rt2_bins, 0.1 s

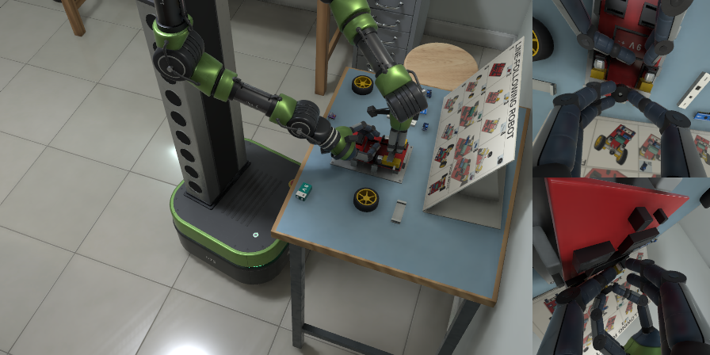R 492 -1 855, 42 79 -45, -66 60 44, 12, tips 0 -15 146, 12 14 147, -12 14 147. L 550 6 876, -1 -1 -100, -36 93 0, 15, tips 0 17 144, 12 -15 145, -12 -15 146. Base. Camera 863 -981 2059, -36 48 -80, 83 55 -5

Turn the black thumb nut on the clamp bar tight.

0 128 128 128 128 128 128 201 128 128 128 128 128 128 128 128 128 128 128 128 128 128 101 255 128 128 128 128 128 128 128 128 128 128 128 128
